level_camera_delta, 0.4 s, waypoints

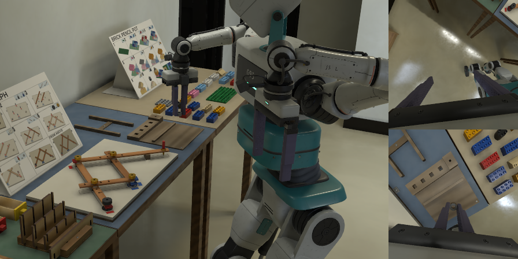R -28 847 2175, 0 100 0, 89 0 45, 22. L 202 622 1288, 0 100 0, -35 0 94, 128. Base. Camera 942, 1 39 92, 100 -4 0

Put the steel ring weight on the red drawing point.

R470470410500500499478 L499500500 B500500500
